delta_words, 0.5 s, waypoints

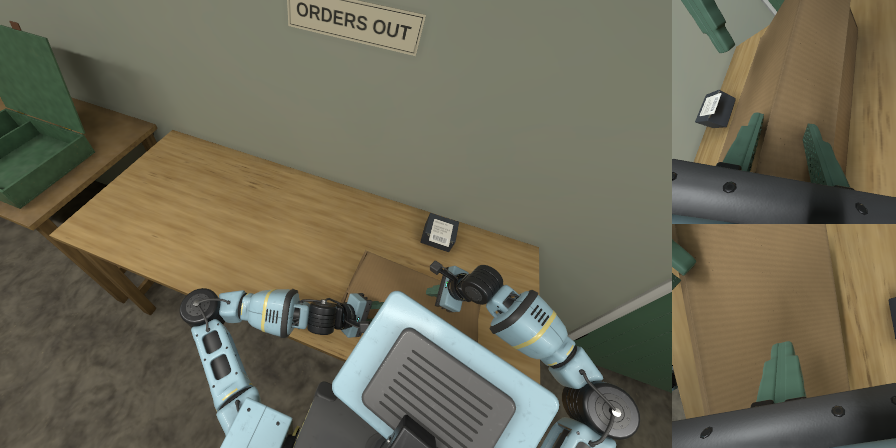R 332 855 415, -25 91 33, 35 -24 91, 0. L 188 905 367, 84 48 27, -23 75 -62, 42. Base. Camera 1071, 5 79 61, 100 -6 0

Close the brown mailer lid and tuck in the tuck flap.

R left 1 down 22 away 71 tipaway 3 tipright 2 L down 1 away 2 tipaway 0 close 1 B500500500
